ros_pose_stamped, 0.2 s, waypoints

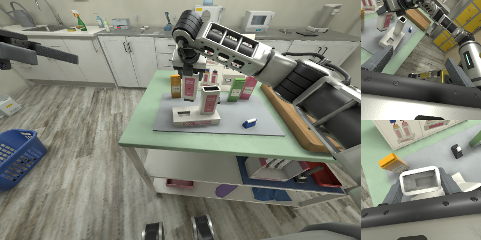R 589 -111 173, 53 -19 -83, -35 -94 -1, 68. L 397 204 323, -2 -94 -33, -93 -10 34, 110. Camera 120 -10 405, 69 -8 -72, -12 -99 0
right_pose: {position: {x: 0.5889, y: -0.1107, z: 0.1734}, orientation: {x: 0.940, y: -0.169, z: 0.291, w: 0.049}}
right_gripper: {position: 0.0676}
left_pose: {position: {x: 0.3967, y: 0.2037, z: 0.3227}, orientation: {x: 0.668, y: -0.467, z: 0.322, w: 0.482}}
left_gripper: {position: 0.1100}

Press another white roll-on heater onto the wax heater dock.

right_pose: {position: {x: 0.5483, y: -0.0887, z: 0.1844}, orientation: {x: 0.950, y: -0.100, z: 0.294, w: 0.028}}
right_gripper: {position: 0.0566}
left_pose: {position: {x: 0.3964, y: 0.2036, z: 0.3228}, orientation: {x: 0.668, y: -0.467, z: 0.322, w: 0.482}}
